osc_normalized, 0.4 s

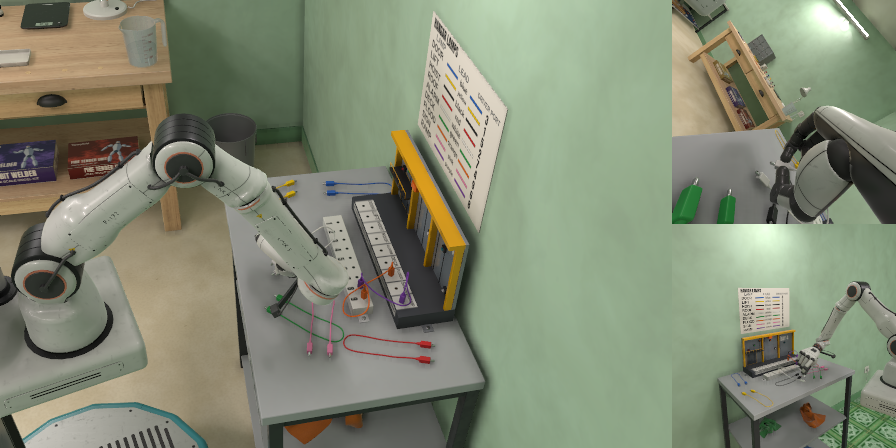R 551 79 847, 25 53 -81, -29 84 46, 0, tips 25 51 154, 27 79 156, 9 64 89, -15 61 79, -32 60 72. Base. Camera 66 -1074 2033, 37 66 -65, 89 -45 4

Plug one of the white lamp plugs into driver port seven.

[0.092, -0.063, 0.029, 0.144, -0.092, -0.407, 1.00, 0.006, 0.031, -0.013, 0.002, -0.032, -0.020, 0.000, 0.000, 0.000, 0.000, 0.000, 0.000, 0.000, 0.000, 0.000, 0.000, 0.000, 0.000]
